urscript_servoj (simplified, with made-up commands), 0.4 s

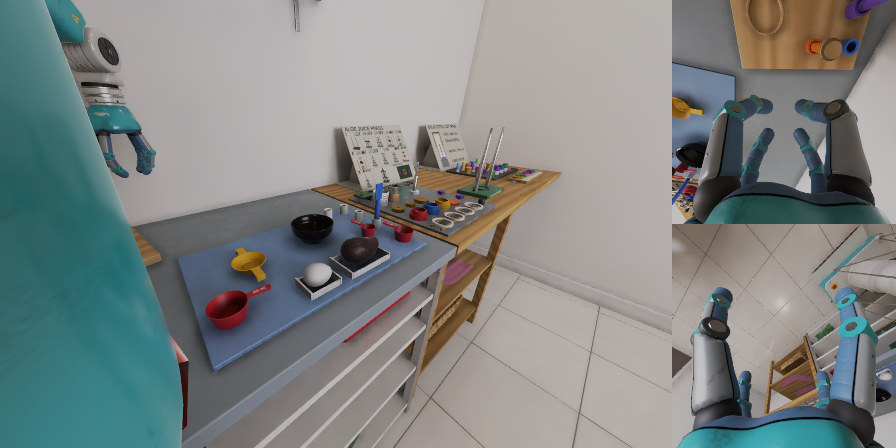R joints 88 87 -62 105 -71 103 130, 410 -388 350, 0 0 -100, 1 100 0, 126, tips 0 -73 123, 72 0 123, 0 72 123, -72 0 123. L joints 25 132 -86 88 -33 52 90, 113 744 190, -1 -1 -100, -84 54 0, 38, tips 0 25 123, 25 0 123, 0 -26 123, -26 0 123. Torso joints 426. Base. Head 50 25. Camera 136 70 291, 58 69 -42, 76 -64 0
right: servoj([1.5294, 1.5256, -1.0822, 1.8248, -1.2306, 1.8021, 2.2774])
right: rq_move(0)
right: set_thumb([0.000, -0.073, 0.123])
right: set_index([0.072, 0.000, 0.123])
right: set_middle([0.000, 0.072, 0.123])
right: set_ring([-0.072, 0.000, 0.123])
left: servoj([0.4378, 2.3070, -1.5028, 1.5442, -0.5741, 0.9030, 1.5702])
left: rq_move(179)
left: set_thumb([0.000, 0.025, 0.123])
left: set_index([0.025, 0.000, 0.123])
left: set_middle([0.000, -0.026, 0.123])
left: set_ring([-0.026, 0.000, 0.123])
set_torso([0.426])
set_base([0.000, 0.000, 0.0000])
set_head([0.8701, 0.4366])

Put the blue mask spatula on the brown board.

right: servoj([1.5314, 1.5252, -1.0814, 1.8230, -1.2290, 1.8046, 2.2773])
left: servoj([0.3300, 2.2539, -1.1101, 1.7007, -0.8031, 0.9206, 1.9828])
set_torso([0.425])
set_base([0.000, 0.000, -0.0001])
